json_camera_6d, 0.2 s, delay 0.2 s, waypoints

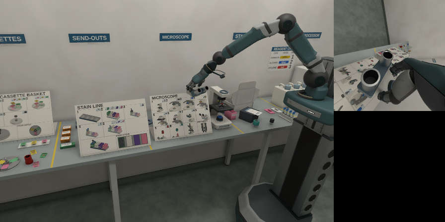R 172 -145 1348, -18 50 85, -85 36 -39, 52, tips 15 15 124, 23 82 125, 6 82 125. Base. Camera 796, 3 -90 -43
{"arm": {"position": [0.172, -0.145, 1.348], "rotation": [0.497, 0.789, -0.361, -0.849, 0.356, -0.390], "gripper": 0.052, "thumb": [0.015, 0.015, 0.124], "index": [0.023, 0.082, 0.125], "middle": [0.006, 0.082, 0.125]}, "base": [0.000, 0.000, 0.000]}

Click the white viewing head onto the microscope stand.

{"arm": {"position": [0.172, -0.146, 1.346], "rotation": [0.491, 0.790, -0.367, -0.853, 0.352, -0.384], "gripper": 0.038, "thumb": [0.018, 0.062, 0.107], "index": [0.022, 0.056, 0.120], "middle": [0.005, 0.057, 0.118]}, "base": [-0.015, 0.000, -0.009]}
